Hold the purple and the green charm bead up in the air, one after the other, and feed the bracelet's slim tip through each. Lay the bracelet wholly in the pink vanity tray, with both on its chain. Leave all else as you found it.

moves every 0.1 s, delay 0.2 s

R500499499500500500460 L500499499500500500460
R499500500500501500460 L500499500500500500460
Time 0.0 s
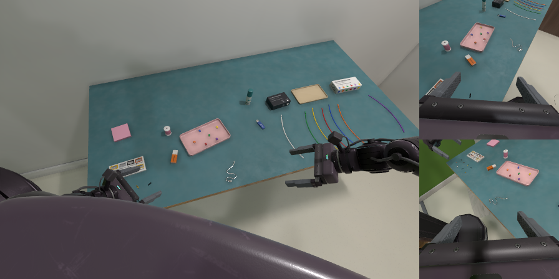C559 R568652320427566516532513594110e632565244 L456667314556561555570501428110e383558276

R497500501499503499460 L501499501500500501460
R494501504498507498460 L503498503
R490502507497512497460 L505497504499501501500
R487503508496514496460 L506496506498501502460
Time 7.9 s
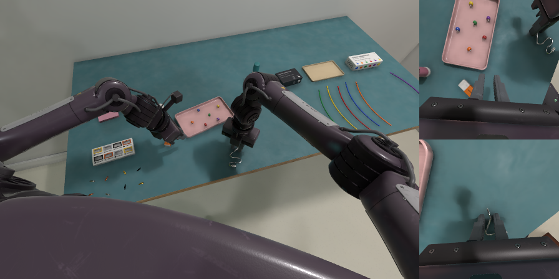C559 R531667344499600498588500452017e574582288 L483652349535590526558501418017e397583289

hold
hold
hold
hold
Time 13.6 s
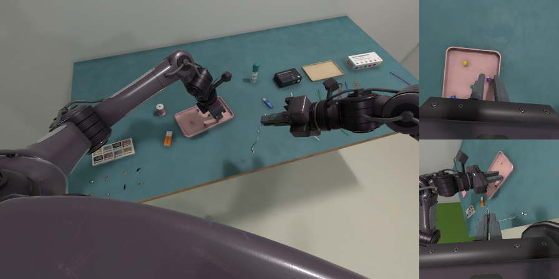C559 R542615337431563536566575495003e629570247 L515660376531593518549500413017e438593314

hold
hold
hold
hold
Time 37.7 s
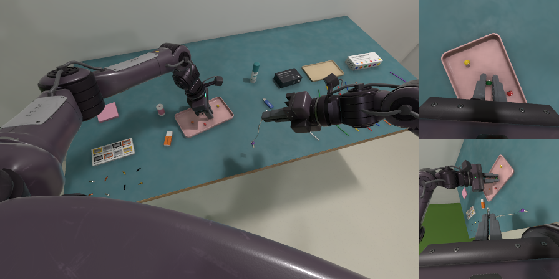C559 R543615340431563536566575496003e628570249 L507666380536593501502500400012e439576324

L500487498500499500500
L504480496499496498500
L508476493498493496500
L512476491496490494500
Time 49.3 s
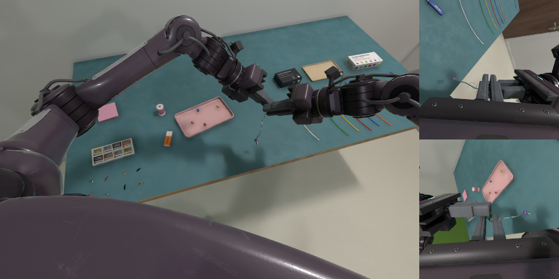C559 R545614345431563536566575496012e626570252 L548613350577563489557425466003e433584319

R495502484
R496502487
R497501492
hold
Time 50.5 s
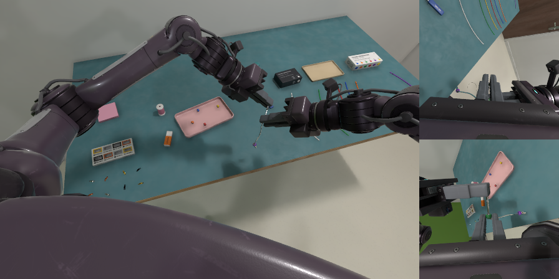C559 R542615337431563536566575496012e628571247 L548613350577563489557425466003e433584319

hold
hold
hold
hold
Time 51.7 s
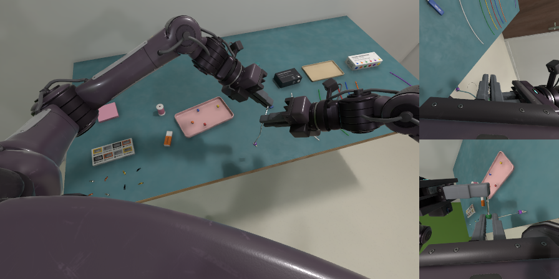C559 R542615337431563536566575496012e628571247 L548613350577563489557425466003e433584319

hold
R500499499500500500506
hold
hold
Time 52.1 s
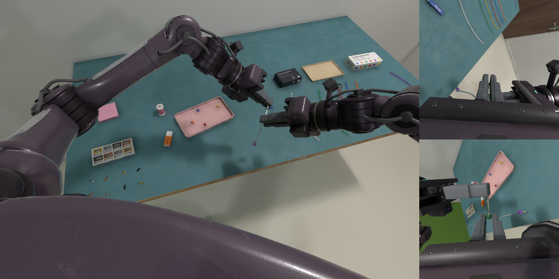C559 R542615337431563536566575496012e628571247 L548613350577563489557425466003e433584319

R499500499
hold
hold
R499499499500500500512
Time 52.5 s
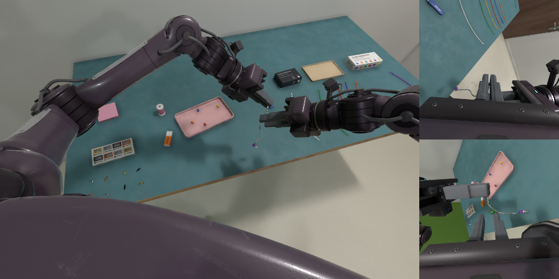C559 R542615337431563536566575496017e628571247 L548613350577563489557425466003e433584319

R502497497
R506494495
R512489490 L498499499501500500500
R518486483 L495499500502500501500
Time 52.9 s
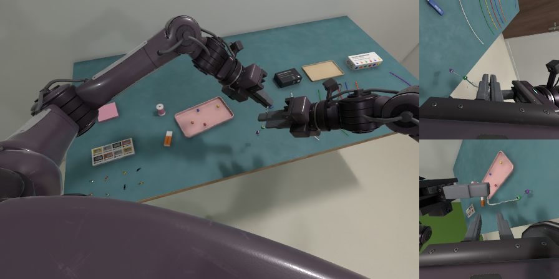C559 R543615337431563536566575496030e629570247 L548613350577563489557425466003e433584319

R521487475 L491499503503501503500
R520491469 L487499505504501505500
R516495473 L482498508505501506500
R510498482500500500500 L477499510506502508500
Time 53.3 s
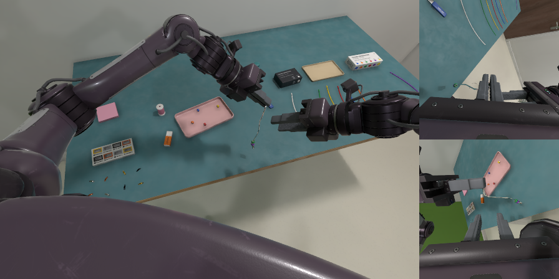C559 R550610330431563536566575496030e632566238 L546613351575565490558427463003e432583319

R504498491 L472499513508503510500
R501499497 L468499515509503511500e492479506
L466499516510503512500e488472506
L464500516511503513500e487468506
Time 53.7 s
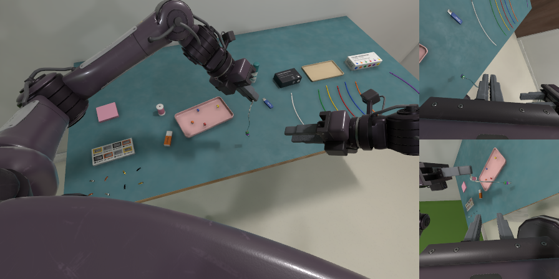C559 R555609322431563536566575496030e635563229 L538612355569573494564436457003e429577321

Re500498503 L463500517511503513500e487469504
L463500517510503513500e491471503
L463502517509503514500e493471502
L463504517510504514500e494474501
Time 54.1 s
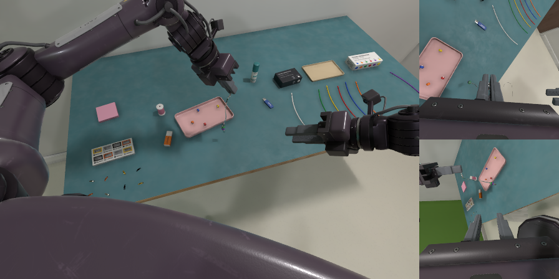C559 R556609322431563536566575495030e635562228 L523612362554584504571457445003e423564322

L463504517510504514500e495479500
L463505517509504514500e497482500
Re500500503 L464505517508504514500e498483500
L465506516508503514500e499485500
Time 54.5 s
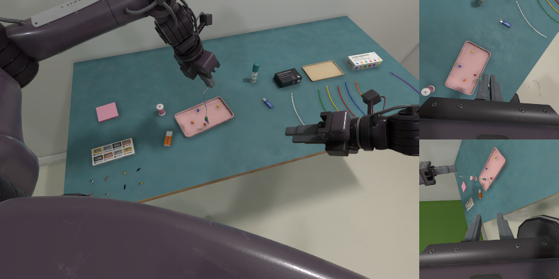C559 R556609322431563536566575496030e635562228 L505614371534593516574484435003e419553322

L469505513508503512500e498492499
L475504511507503510500e499495499
L480504508505502508500e501498501
L485502507504501506500e502496501
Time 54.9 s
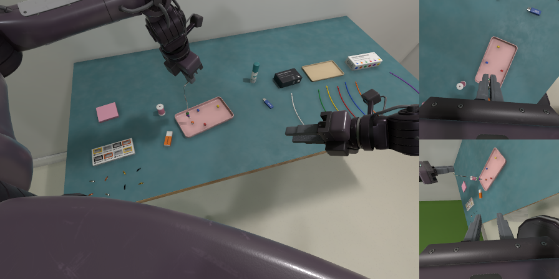C559 R556609322431563536566575496030e635561228 L492617378517595525572505431003e417547321

L489501505503501504500e502493501
L493500502502501503500e502495501
L496499500e502497501
hold
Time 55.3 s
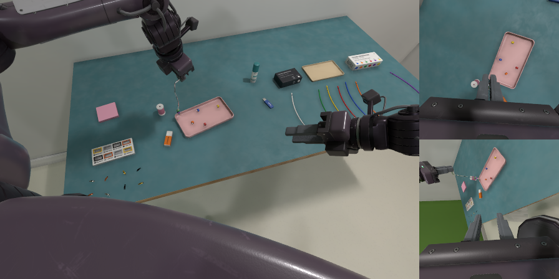C559 R556609322431563536566575495030e635561228 L484618382508595531569518430003e416545321

hold
hold
hold
hold
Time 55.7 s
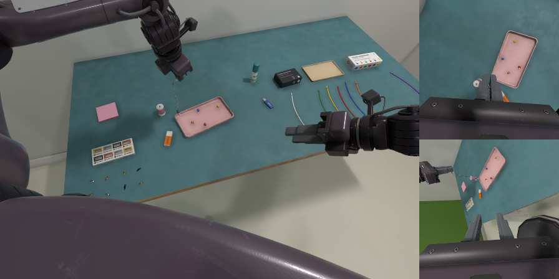C559 R556609322431563536566575496030e635561228 L482619382506595532568520429003e416544321

hold
hold
hold
hold
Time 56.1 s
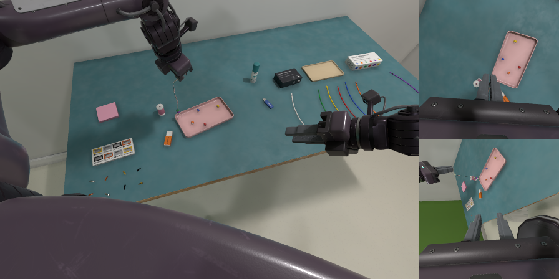C559 R556609322431563536566575496030e635561228 L482619382506595532568520429003e416544321

hold
hold
hold
hold
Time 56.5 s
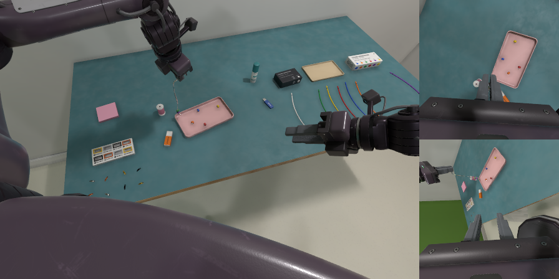C559 R556609322431563536566575496030e635561228 L482619382506595532568520429003e416544321

hold
hold
hold
hold
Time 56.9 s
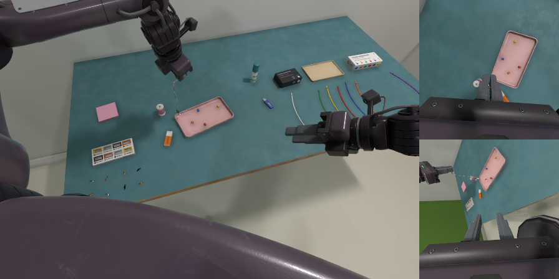C559 R556609322431563536566575496030e635561228 L482619382506595532568520429003e416544321

hold
hold
hold
hold
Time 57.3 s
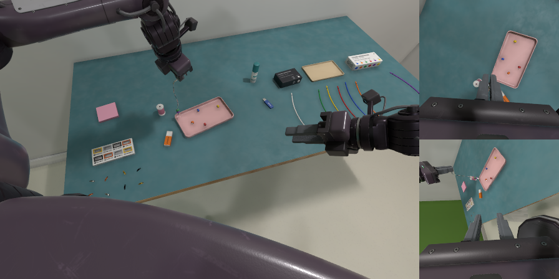C559 R556609322431563536566575496030e635561228 L482619382506595532568520429003e416544321

hold
hold
hold
hold
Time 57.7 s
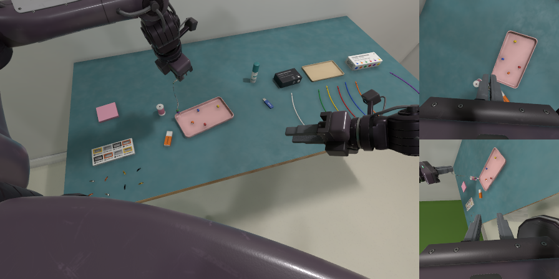C559 R556609322431563536566575496030e635561228 L482619382506595532568520429003e416544321

hold
hold
hold
hold
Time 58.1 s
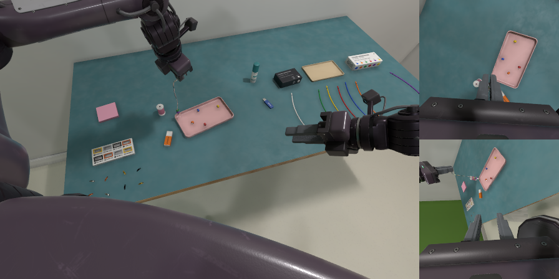C559 R556609322431563536566575496030e635561228 L482619382506595532568520429003e416544321

hold
hold
hold
hold
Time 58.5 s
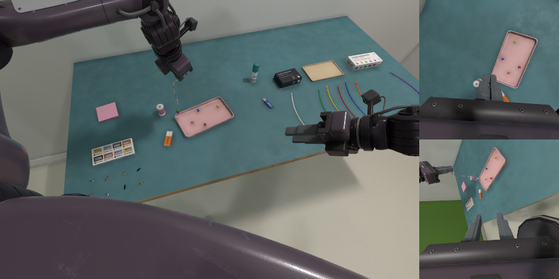C559 R556609322431563536566575496030e635561228 L482619382506595532568520429003e416544321

hold
hold
hold
hold
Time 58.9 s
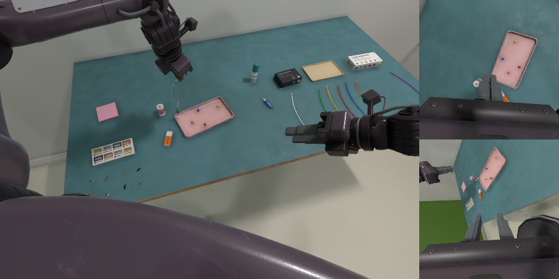C559 R556609322431563536566575496030e635561228 L482619382506595532568520429003e416544321

hold
hold
hold
hold
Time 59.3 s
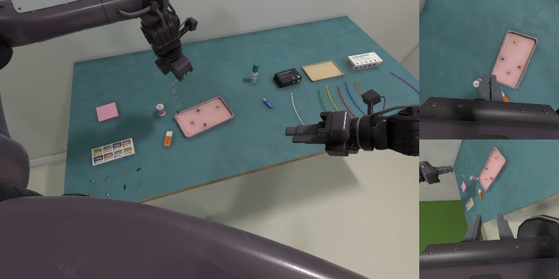C559 R556609322431563536566575496030e635561228 L482619382506595532568520429003e416544321

hold
hold
hold
hold
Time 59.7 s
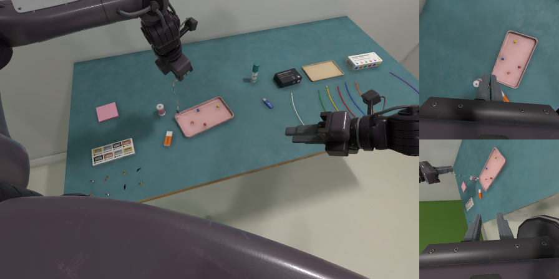C559 R556609322431563536566575496030e635561228 L482619382506595532568520429003e416544321

hold
hold
hold
hold
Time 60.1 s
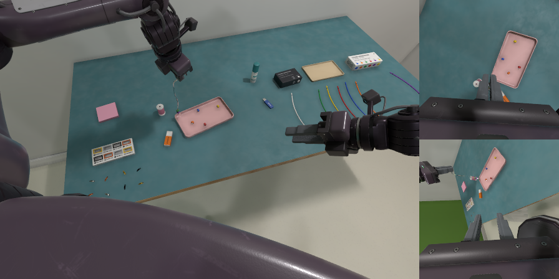C559 R556609322431563536566575496030e635561228 L482619382506595532568520429003e416544321

hold
hold
hold
hold
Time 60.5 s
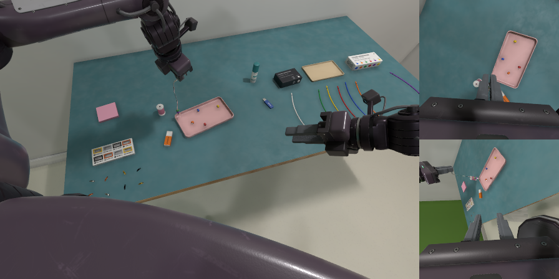C559 R556609322431563536566575496030e635561228 L482619382506595532568520429003e416544321

hold
hold
hold
hold
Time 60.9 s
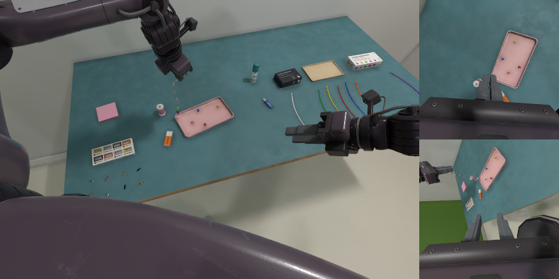C559 R556609322431563536566575496030e635561228 L482619382506595532568520429003e416544321

hold
hold
hold
hold
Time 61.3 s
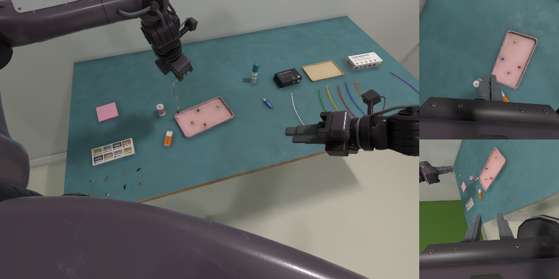C559 R556609322431563536566575496030e635561228 L482619382506595532568520429003e416544321

hold
hold
hold
hold
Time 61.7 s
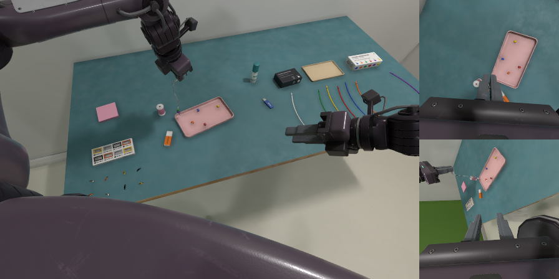C559 R556609322431563536566575496030e635561228 L482619382506595532568520429003e416544321

hold
hold
hold
hold
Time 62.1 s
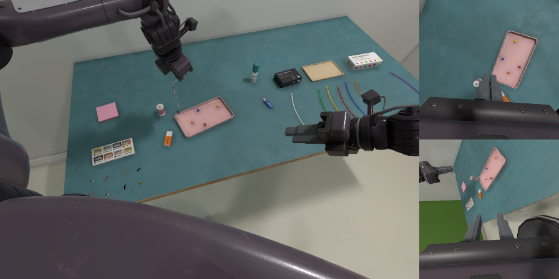C559 R556609322431563536566575496030e635561228 L482619382506595532568520429003e416544321

hold
hold
hold
hold
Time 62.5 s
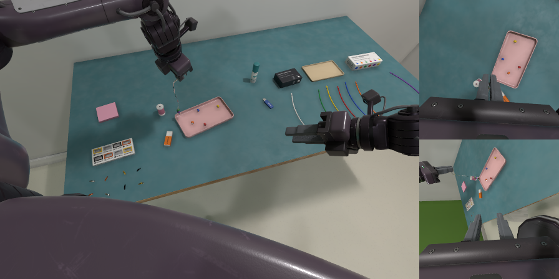C559 R556609322431563536566575496030e635561228 L482619382506595532568520429003e416544321

hold
hold
hold
L499505499
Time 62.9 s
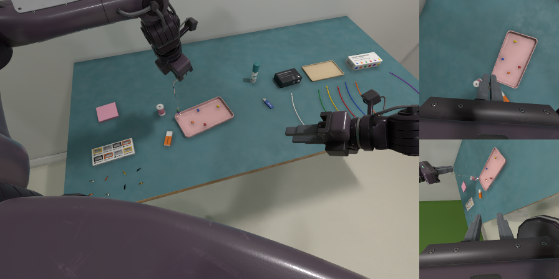C559 R556609322431563536566575496030e635561228 L482619382506595532568520429003e416544321

L500510499
L501514500
L503515500
L509512500500500499500
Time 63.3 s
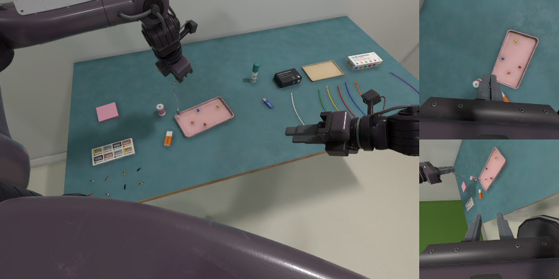C559 R556609322431563536566575496030e635561228 L482620382506595532568520429003e416545321

L517509500500500498500
L524509500501501498500
L527510501501501498500
L527512500500500498500
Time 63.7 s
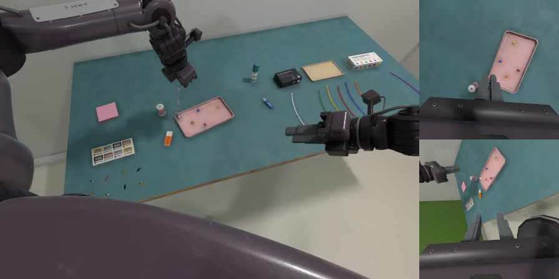C559 R556609322431563536566575496030e635561228 L485626383507595532568519429003e420547323

L527514500500500498500
L525516500500500498500
L523518500501500498500
L522519499501501498500
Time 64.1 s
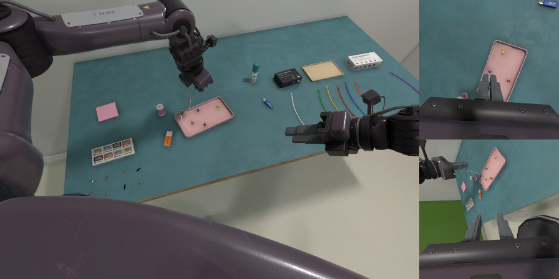C559 R556609322431563536566575496030e635561228 L499632384510594532568517429003e428550327

L521520496500501498500
L519521492499500498500
L516521489499500498500
L514522486
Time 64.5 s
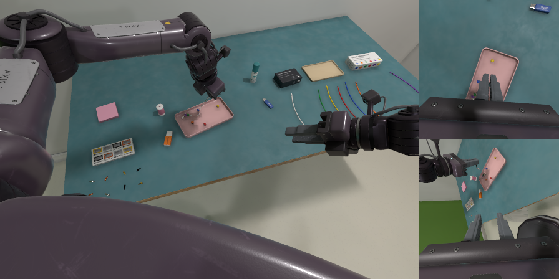C559 R556609322431563536566575496030e635561228 L509641384513594532568515428003e436555329

L514522486500500499500
L514522489500500498500
L513522495
L513522504500501499500
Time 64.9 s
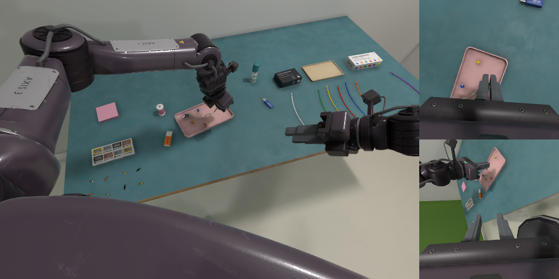C559 R556609322431563536566575496030e635561228 L516651378514594531568513428003e441561329

L512521510501501499500
L507517511501500499500
L501512507
L499505503
